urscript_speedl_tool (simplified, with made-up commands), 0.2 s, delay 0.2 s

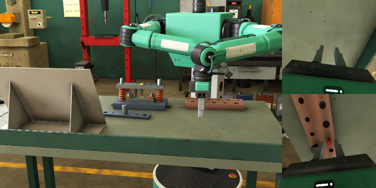R 287 402 1429, 0 100 -1, -17 -1 -99, 30. L 216 380 1105, 0 100 0, -18 0 -98, 32. Base. Camera 474, 0 27 96, 100 2 0

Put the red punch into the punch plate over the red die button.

right: speedl(in_tool([-0.002, 0.002, 0.000, 0.00, 0.00, 0.00]), a=5)
right: rq_move(255)
left: speedl(in_tool([0.000, 0.000, 0.000, 0.00, 0.00, 0.00]), a=5)
left: rq_move(181)
set_base([0.000, 0.000, 0.00])
